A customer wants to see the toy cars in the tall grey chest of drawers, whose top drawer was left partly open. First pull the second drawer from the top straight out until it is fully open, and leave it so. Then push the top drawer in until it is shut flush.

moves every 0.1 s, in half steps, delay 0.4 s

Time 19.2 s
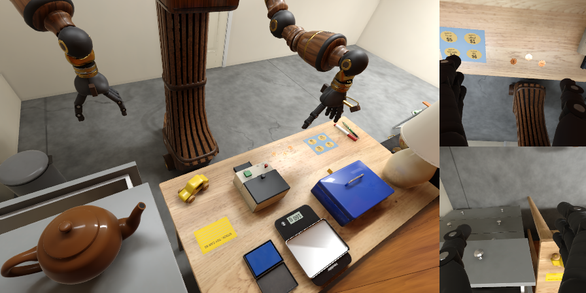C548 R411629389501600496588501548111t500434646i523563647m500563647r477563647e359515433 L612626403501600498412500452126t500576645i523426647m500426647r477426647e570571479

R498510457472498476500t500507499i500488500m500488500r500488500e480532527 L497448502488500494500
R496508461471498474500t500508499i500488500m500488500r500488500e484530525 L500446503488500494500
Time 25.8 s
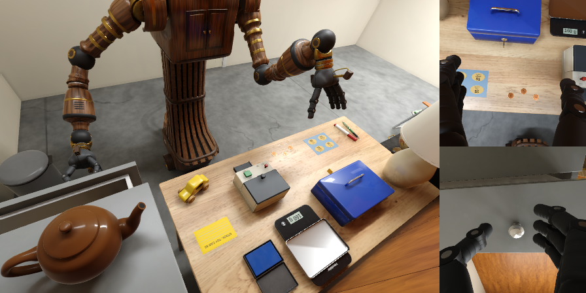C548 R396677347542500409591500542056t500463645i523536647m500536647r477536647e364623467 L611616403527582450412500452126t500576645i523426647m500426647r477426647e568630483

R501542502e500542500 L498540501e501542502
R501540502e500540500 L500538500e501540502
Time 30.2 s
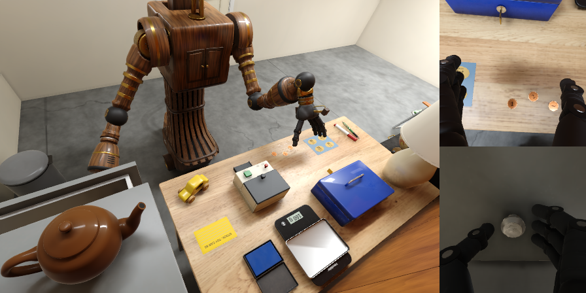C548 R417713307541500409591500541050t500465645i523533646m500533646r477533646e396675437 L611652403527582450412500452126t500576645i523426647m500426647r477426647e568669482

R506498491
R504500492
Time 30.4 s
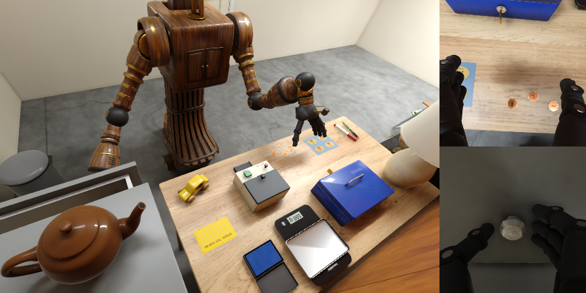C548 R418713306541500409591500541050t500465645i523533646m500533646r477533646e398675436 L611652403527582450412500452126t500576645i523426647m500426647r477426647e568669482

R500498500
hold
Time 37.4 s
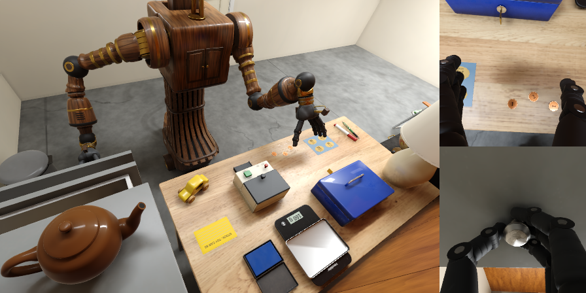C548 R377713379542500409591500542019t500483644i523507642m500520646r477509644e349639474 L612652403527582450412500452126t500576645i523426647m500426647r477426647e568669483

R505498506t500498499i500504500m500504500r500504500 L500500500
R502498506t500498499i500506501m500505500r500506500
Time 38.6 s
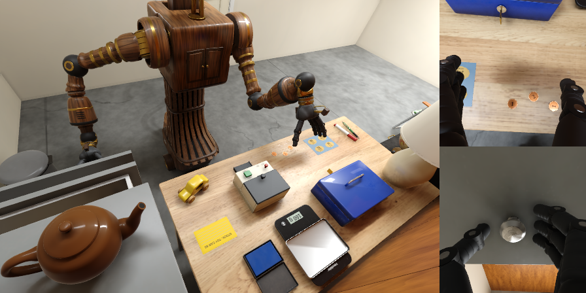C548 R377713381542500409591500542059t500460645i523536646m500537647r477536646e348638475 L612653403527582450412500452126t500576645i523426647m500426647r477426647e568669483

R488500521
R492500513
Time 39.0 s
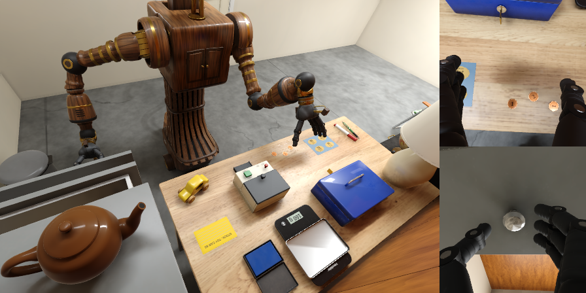C548 R374713387542500409591500542058t500461645i523537647m500537647r477537646e348636476 L611653403527582450412500452126t500576645i523426647m500426647r477426647e568669483

hold
hold
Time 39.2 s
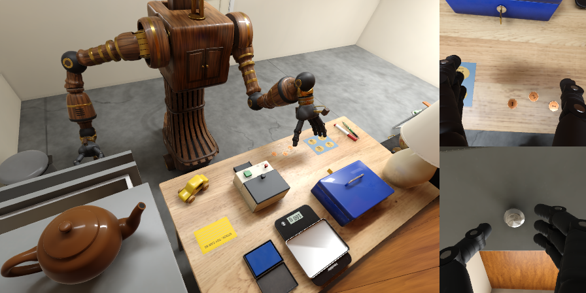C548 R373713389542500409591500542058t500461645i523537647m500537647r477537646e347635477 L612653403527582450412500452126t500576645i523426647m500426647r477426647e568669483

R498496501 L500496500
R498488501e500488500 L500488500e500490500
R501478502e501478502 L500478500e500478500
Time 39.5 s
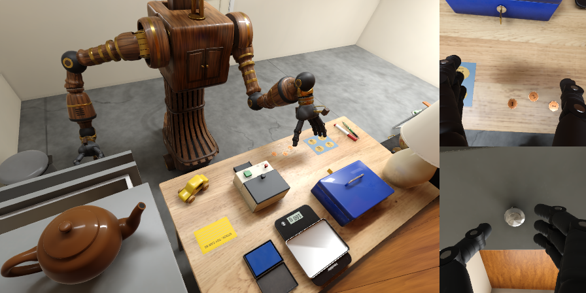C548 R373713389542500409591500542058t500461645i523537647m500537647r477537646e347635477 L612653403527582450412500452126t500576645i523426647m500426647r477426647e568669483

R501466502e501468502 L500466503e500468500
R500456500e499456496 L500458503e502460499
R500448500e496444488 L500448500e502454496
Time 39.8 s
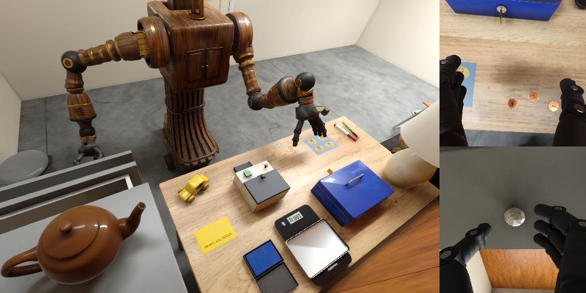C548 R372713390542500409591500542058t500461645i523537647m500537647r477537646e347634477 L612652403527582450412500452126t500576645i523426647m500426647r477426647e568668482

R500450500e497448490 L500450500e502454496
R500458500e500458500 L500458500e500458500
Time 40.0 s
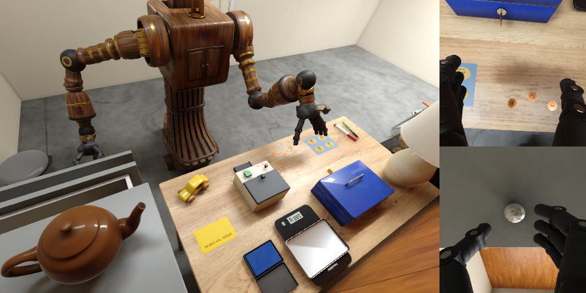C548 R372710390542500409591500542058t500461645i523537647m500537647r477537646e347632477 L612650403527582450412500452126t500576645i523426647m500426647r477426647e568666482

R500458500e500460500 L500458500e500458500
R500460500e500462503 L500460500e500460500
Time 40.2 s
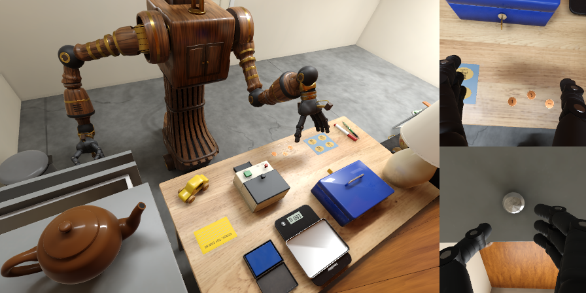C548 R372706390542500409591500542058t500461645i523537647m500537647r477537646e347627477 L611645403527582450412500452126t500576645i523426647m500426647r477426647e569661482

R500460500e500462503 L500462500e500462500
R500458500e500460500 L500460500e500460500
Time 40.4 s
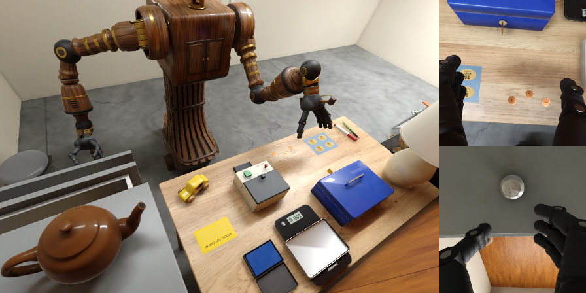C548 R372700390542500409591500542058t500461645i523537647m500537647r477537646e347620475 L612639403527582450412500452126t500576645i523426647m500426647r477426647e569656482

R501458502e500458500 L500458500e500458500
R501458502e501460502 L501458502e500460500
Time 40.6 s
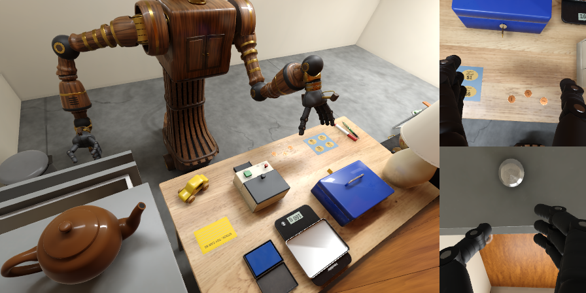C548 R372695390542500409591500542058t500461645i523537647m500537647r477537646e347616475 L612635403527582450412500452126t500576645i523426647m500426647r477426647e569651482

R500460500e500462503 L500460503e500460500
R500462500e500464503 L498460501e498462501
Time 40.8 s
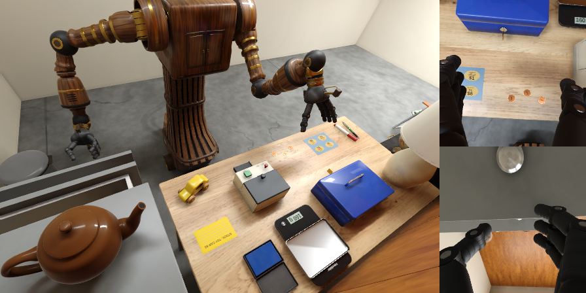C548 R372691390542500409591500542058t500461645i523537647m500537647r477537646e347612475 L612630403527582450412500452126t500576645i523426647m500426647r477426647e569647482

R500460500e500460500 L500460500e500460500
R498460501e500460500 L500460500e500460500
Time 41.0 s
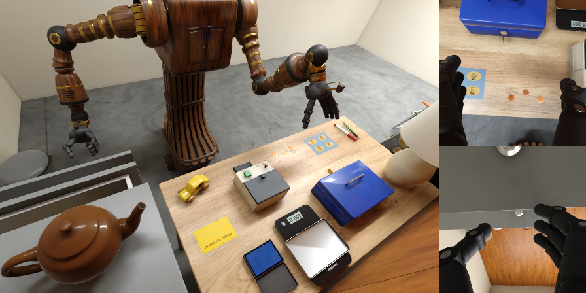C548 R372686390542500409591500542058t500461645i523537647m500537647r477537646e347607475 L612626403527582450412500452126t500576645i523426647m500426647r477426647e569642482

R500460500e500460500 L500460500e500460500
R500460500e501462502 L500460500e500460500
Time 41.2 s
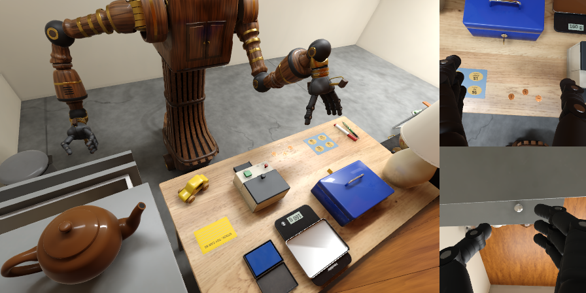C548 R373681390542500409591500542058t500461645i523537647m500537647r477537646e347602475 L612621403527582450412500452126t500576645i523426647m500426647r477426647e569638482

R500464500e500468507 L500464500e500462503
R500472500e505480516 L500472500e496468505
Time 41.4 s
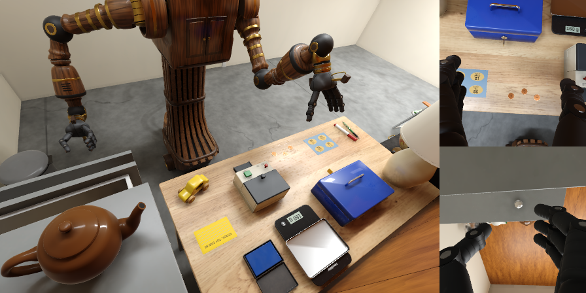C548 R372677390542500409591500542058t500461645i523537647m500537647r477537646e347598475 L612617403527582450412500452126t500576645i523426647m500426647r477426647e569633482

R498482501e504488512 L500484500e498480504
hold
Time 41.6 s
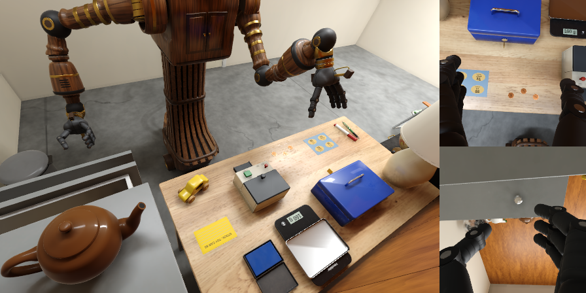C548 R372673390542500409591500542058t500461645i523537647m500537647r477537646e347593475 L612612403527582450412500452126t500576645i523426647m500426647r477426647e569629482

L500498500
hold
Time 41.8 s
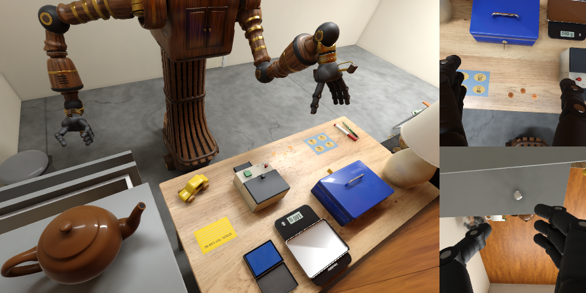C548 R373669390542500409591500542058t500461645i523537647m500537647r477537646e347590476 L612608403527582450412500452126t500576645i523426647m500426647r477426647e569625482

hold
L500498503
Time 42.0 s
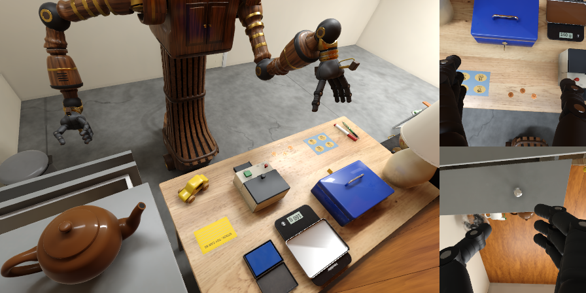C548 R372666390542500409591500542058t500461645i523537647m500537647r477537646e347588478 L612606403527582450412500452126t500576645i523426647m500426647r477426647e568622483

R502498499
R506498491
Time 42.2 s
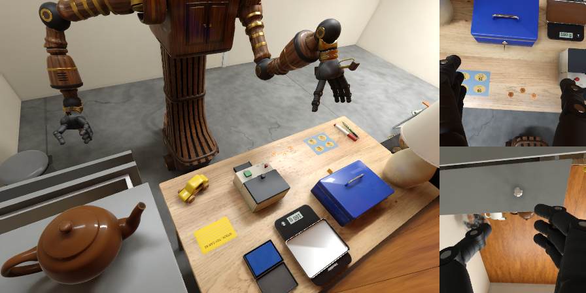C548 R372667390542500409591500542058t500461645i523537647m500537647r477537646e347588478 L612606403527582450412500452126t500576645i523426647m500426647r477426647e568622483

R511498482
R516494471
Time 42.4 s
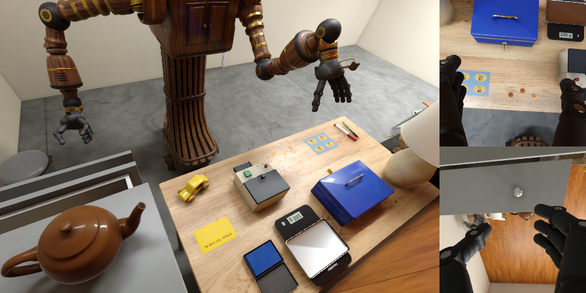C548 R372667390542500409591500542058t500461645i523537647m500537647r477537646e347588477 L612606403527582450412500452126t500576645i523426647m500426647r477426647e568622482

R523486460
R529478448
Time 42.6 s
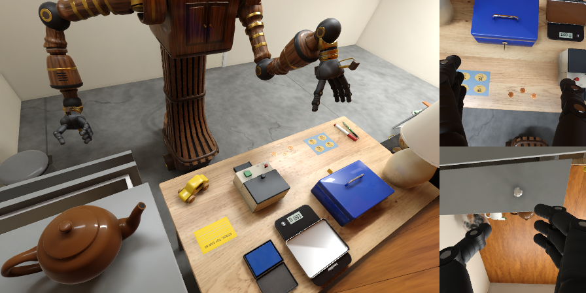C548 R372666390542500409591500542058t500461645i523537647m500537647r477537646e347588477 L612606403527582450412500452126t500576645i523426647m500426647r477426647e568622483

R535472437
R541466427
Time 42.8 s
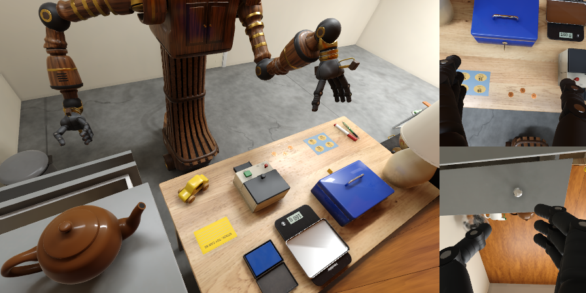C548 R374666388542500409591500542058t500461645i523537647m500537647r477537646e347589477 L612606403527582450412500452126t500576645i523426647m500426647r477426647e568622483

R544466422
R548476417
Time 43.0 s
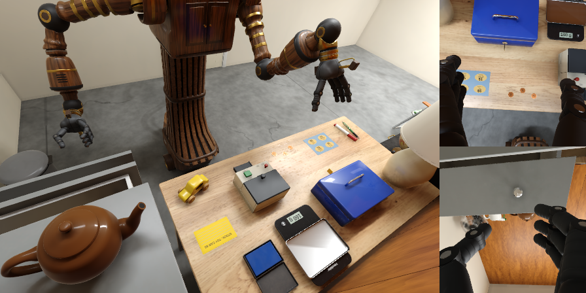C548 R376665383542500409591500542058t500461645i523537647m500537647r477537646e348588474 L612606403527582450412500452126t500576645i523426647m500426647r477426647e568622483

R548488414
R545494414 L500496503
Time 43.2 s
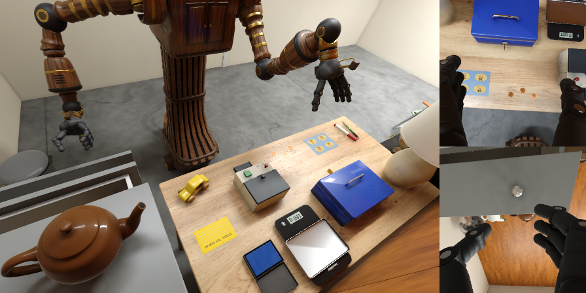C548 R380662376542500409591500542058t500461645i523537647m500537647r477537646e348587469 L612606403527582450412500452126t500576645i523426647m500426647r477426647e568622483

R545498417
R546502418 L503500500
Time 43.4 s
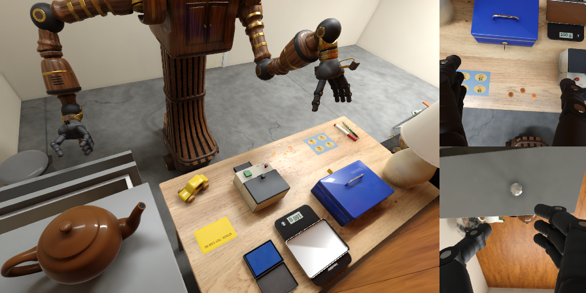C548 R385658367542500409591500542058t500461645i523537647m500537647r477537646e349585464 L612606403527582450412500452126t500576645i523426647m500426647r477426647e568622483

R545502424
R538502437
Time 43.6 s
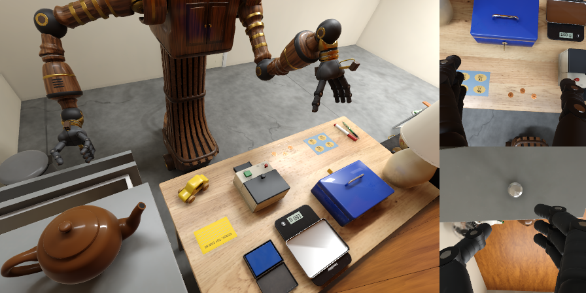C548 R390657357542500409591500542058t500461645i523537647m500537647r477537646e350592464 L611606403527582450412500453126t500576645i523426647m500426647r477426647e568622483

R527500450
R521500462
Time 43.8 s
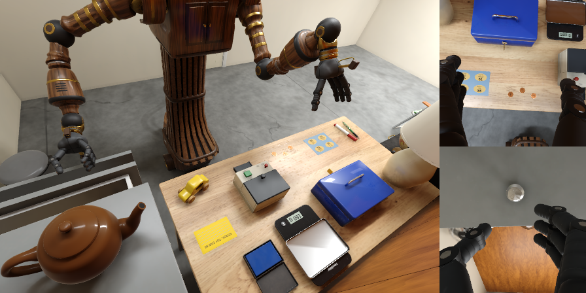C548 R395656348542499409591500542058t500461645i523537647m500537647r477537646e355601464 L611606403527582450412500452126t500576645i523426647m500426647r477426647e569622483

R518500467
R518500464
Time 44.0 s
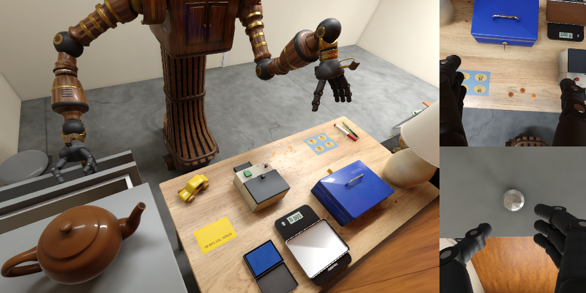C548 R400657339542499409591500542058t500461645i523537647m500537647r477537646e360610462 L612606403527582450412500452126t500576645i523426647m500426647r477426647e569622483

R524500455i500501500
R527500450
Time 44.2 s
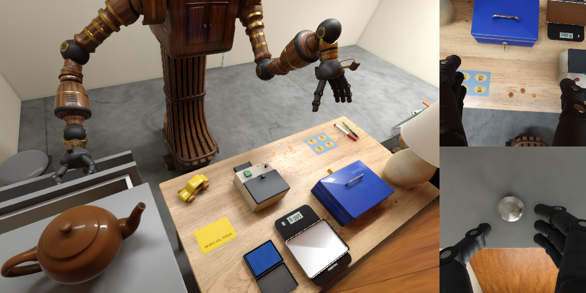C548 R403657333542499409591500542058t500461645i523537647m500537647r477537646e365615459 L612606403527582450412500452126t500576645i523426647m500426647r477426647e569622483

R529500446
R529500446
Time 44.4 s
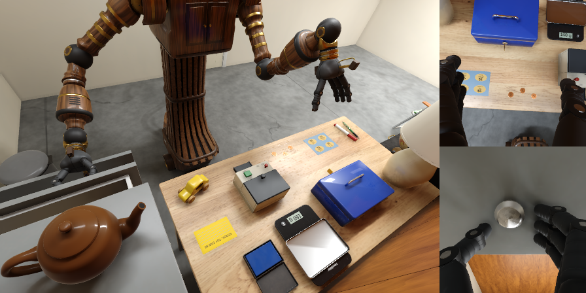C548 R405657330542500409591500542058t500461645i523536646m500537646r477537646e368617457 L611606403527582450412500452126t500576645i523426647m500426647r477426647e568622483

R529500448
R527500452 L500498500
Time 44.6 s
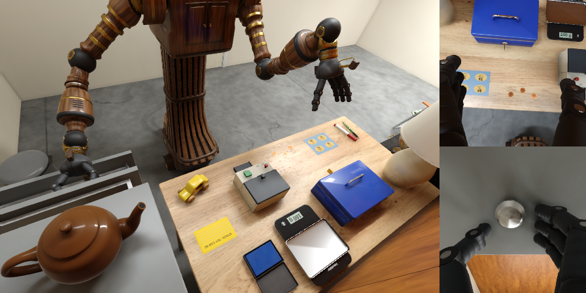C548 R408657325542500409591500542058t500461645i523537646m500537646r477537646e372620455 L611606403527582450412500452126t500576645i523426647m500426647r477426647e568622483

R525498459i500501501
R519498468 L499500498
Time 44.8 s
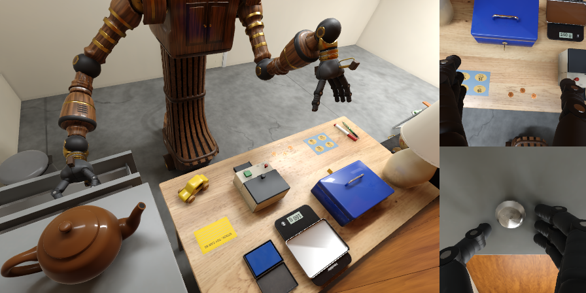C548 R411657319542500409591500542059t500461645i523537646m500537646r477537646e377624451 L611606403527582450412500452126t500576645i523426647m500426647r477426647e568622482

R510498480 L500500500
hold
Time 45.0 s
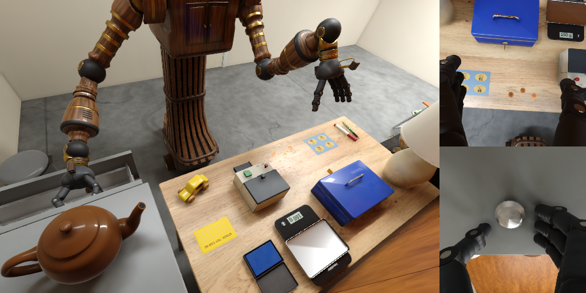C548 R414657313542500409591500542058t500461645i523537646m500537646r477537646e383626446 L612606404528582450412500452126t500576645i523426647m500426647r477426647e568622483

hold
L498498501
